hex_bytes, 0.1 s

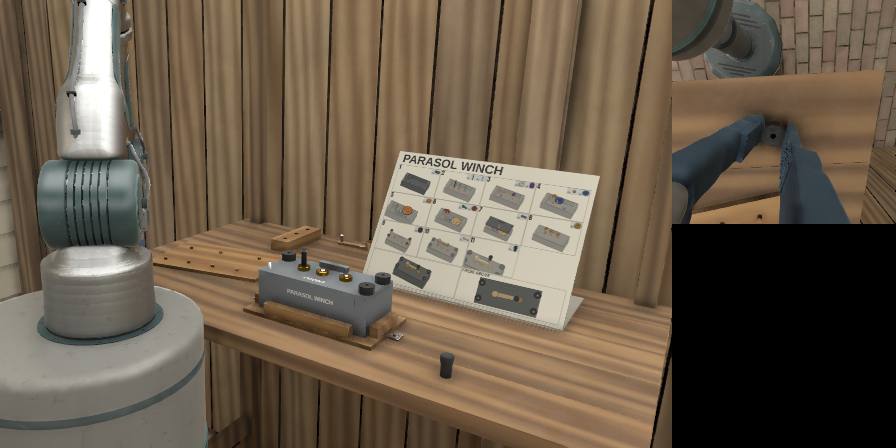R -418 453 1182, 0 100 0, -63 0 78, 26. Base. Camera 465, 1 27 96, 100 -4 0

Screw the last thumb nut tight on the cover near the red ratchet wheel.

7F57EF7BA8028017C7CA6800800800
